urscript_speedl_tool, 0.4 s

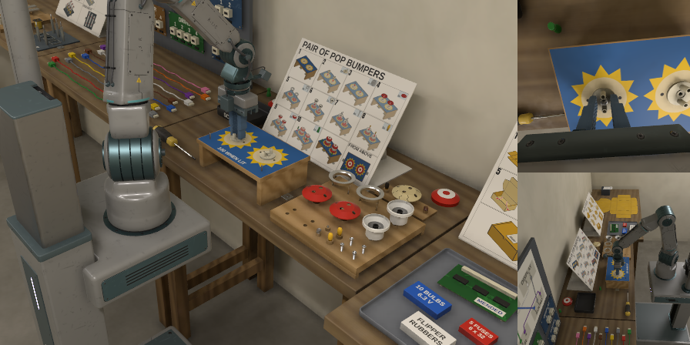R -47 748 1396, 0 100 0, 65 0 -76, 20. Base. Camera 821, 1 53 85, 100 -1 0

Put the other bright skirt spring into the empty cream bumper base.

speedl(in_tool([-0.003, 0.012, -0.039, 0.00, 0.00, 0.00]), a=5)
rq_move(208)
set_base([0.000, 0.000, 0.000])
